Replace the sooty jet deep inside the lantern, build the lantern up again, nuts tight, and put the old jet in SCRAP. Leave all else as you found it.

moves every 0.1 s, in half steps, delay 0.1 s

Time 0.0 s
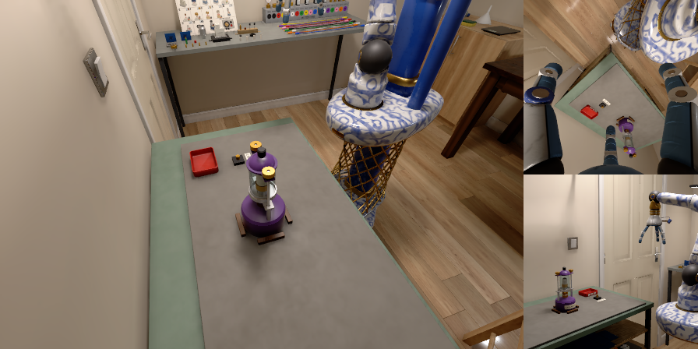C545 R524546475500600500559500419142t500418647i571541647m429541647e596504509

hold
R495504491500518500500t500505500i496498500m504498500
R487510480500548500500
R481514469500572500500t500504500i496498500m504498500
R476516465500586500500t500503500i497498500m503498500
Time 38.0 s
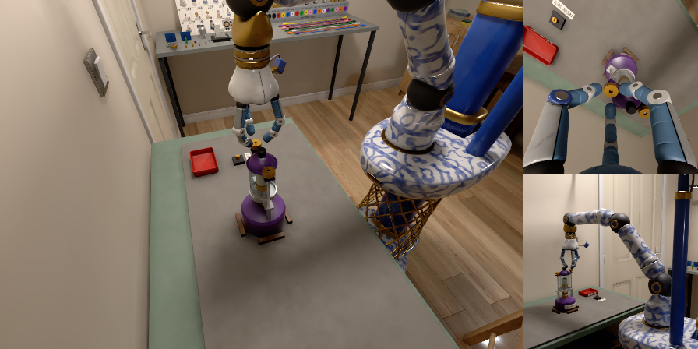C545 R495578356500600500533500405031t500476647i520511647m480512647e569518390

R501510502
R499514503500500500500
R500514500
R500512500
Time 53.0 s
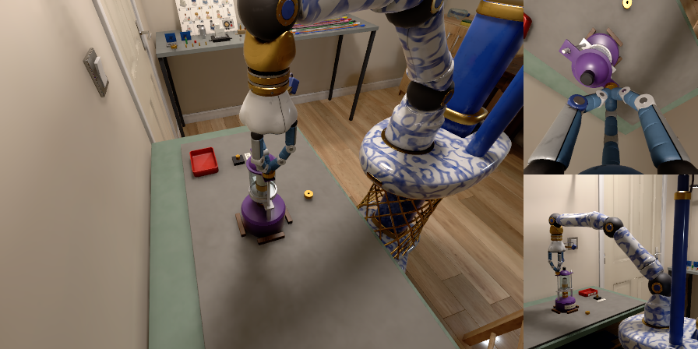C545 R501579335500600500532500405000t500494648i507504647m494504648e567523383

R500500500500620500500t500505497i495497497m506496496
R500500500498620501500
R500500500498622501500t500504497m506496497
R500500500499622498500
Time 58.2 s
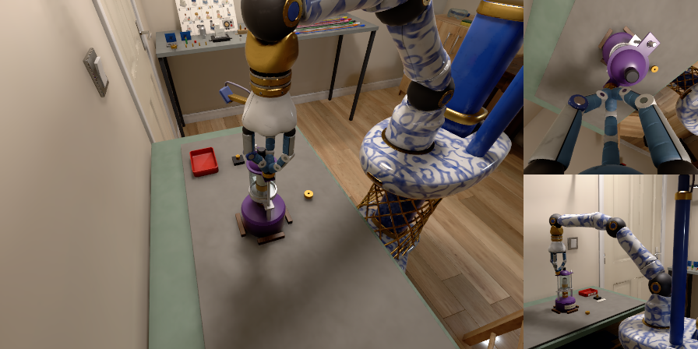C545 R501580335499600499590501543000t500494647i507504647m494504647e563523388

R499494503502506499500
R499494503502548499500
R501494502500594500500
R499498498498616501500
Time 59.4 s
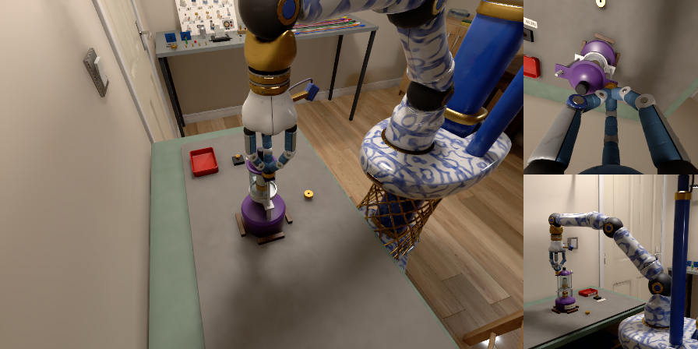C545 R501579335500600500488500401000t500493647i507504647m494504647e568523382

R500500500499620498500e511502483
R500500500499622498500m506497497
R500500500500622500500
R501500502498622501500t500504498
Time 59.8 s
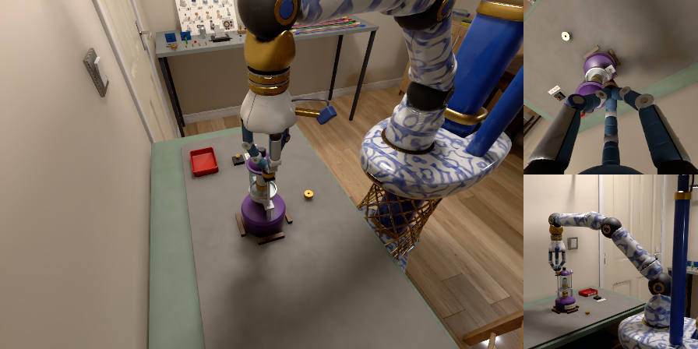C545 R501579335500600500415500447000t500493647i507504647m494504648e570523379

R500500500498622501500m505497497
R500498500500622500500
R500500500499622498500
R500500500497620499500
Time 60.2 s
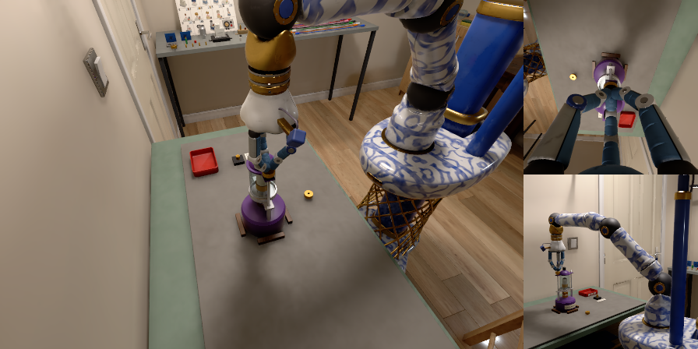C545 R501579335500600500406500534000t500493647i507504647m494504647e571524376

R501500502498620501500
R500500500500622500500
R500500500500622500500
R498500501500622500500
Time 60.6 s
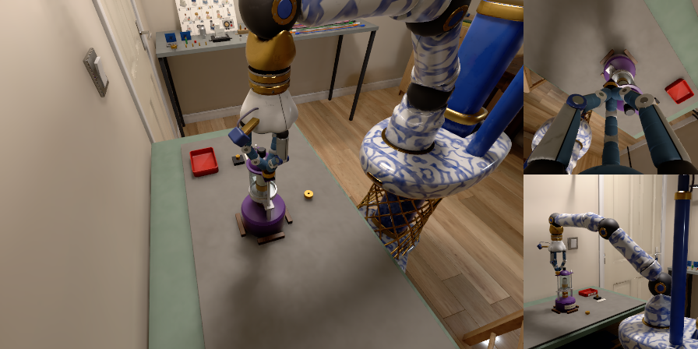C545 R501579335500600500468500595000t500493647i507504647m494504647e573524373

R500500500500620500500
R500500500498622501500
R500502500498614501500
R501508502500572500500t500503498
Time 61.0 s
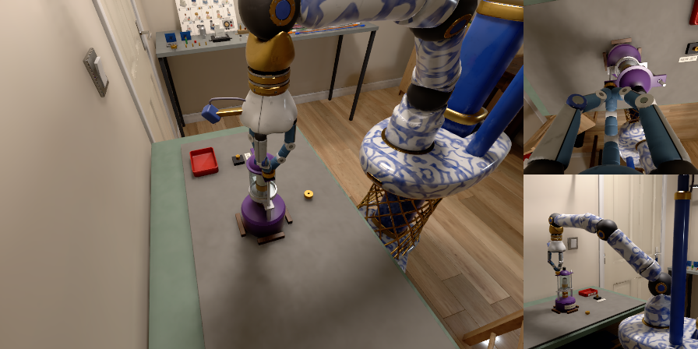C545 R501579335500600500552500585000t500493647i507504647m494504647e574525371

R500514500499526498500m505498497
R500512500500504500500
R498514501500492500500t500506497i493496496m506496496
R498514501502450499500t500508496i490495495m509495495
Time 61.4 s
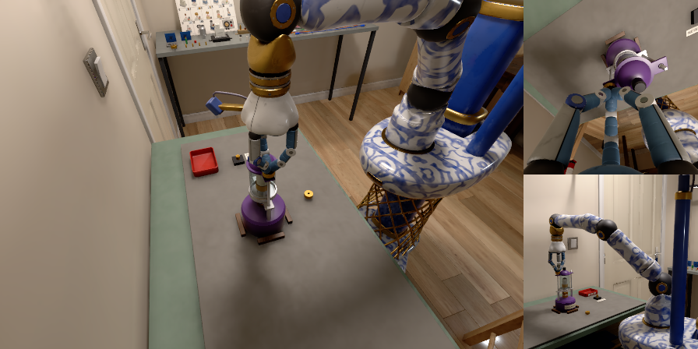C545 R501580335499600499560501580000t500493647i507504646m494504646e575525370

R498512501502404499500m510494495e497500504
R497512499502382499500t500508496
R499512498502376499500
R499512498502374499500t500509497
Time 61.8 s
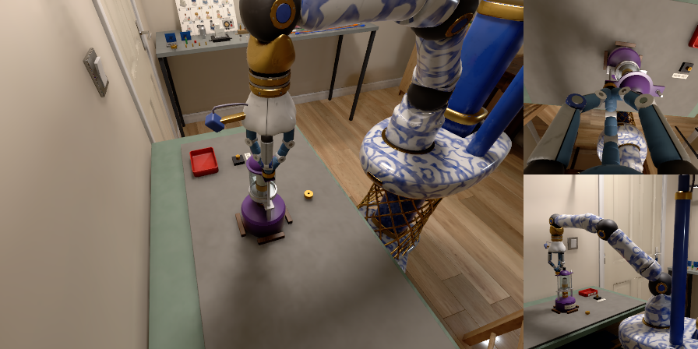C545 R501580335500600500488500599000t500493646i506504646m494504646e573525372

R499512498500374500500
R500512500500374500500m510493495
R500512500502376499500t500508496
R500514500503376501500
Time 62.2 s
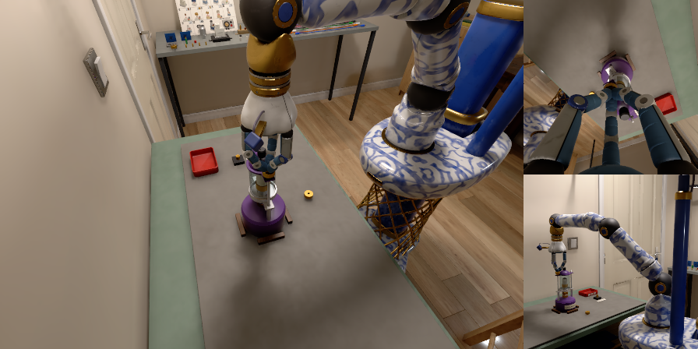C545 R501580335500600500415500552000t500495647i507505647m495504647e572523375

R500514500502376499500m510493494
R500514500502376499500
R497512499502374499500
R499512498502376499500
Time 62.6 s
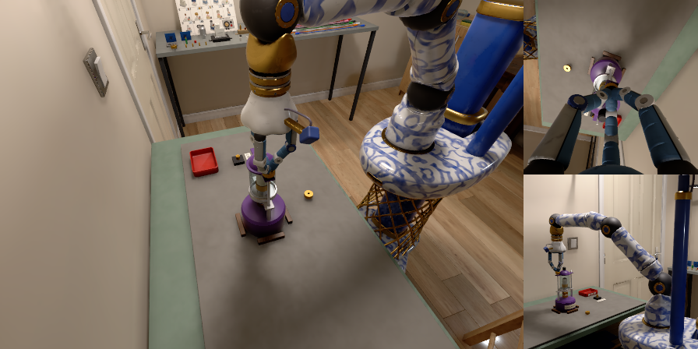C545 R501580335499600500406499466000t500495647i507505647m495504647e570523379

R500512500502376499500
R500512500502374499500
R500512500502376499500
R500512500502376499500
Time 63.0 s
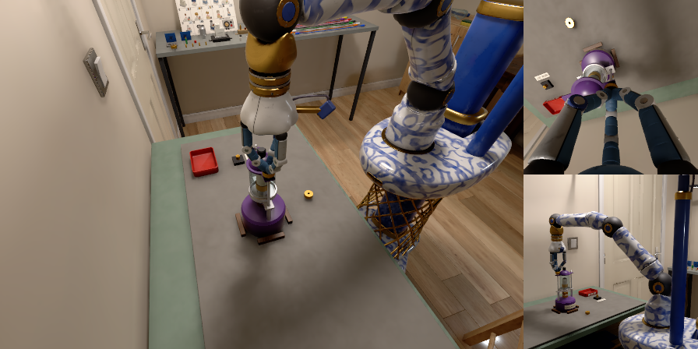C545 R501580335500600500468500405000t500495647i506505647m495504647e569522381

R500512500502376499500
R500512500502374499500
R500512500502374499500
R500512500503374501500
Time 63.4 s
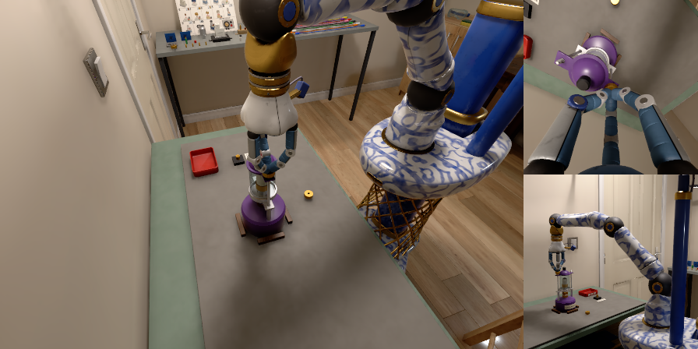C545 R501580335500600499554500416000t500494647i506505647m494504647e566522384

R500512500503376501500
R500512500502376499500
R499512503502376499500i491494495
R499512503502374499500
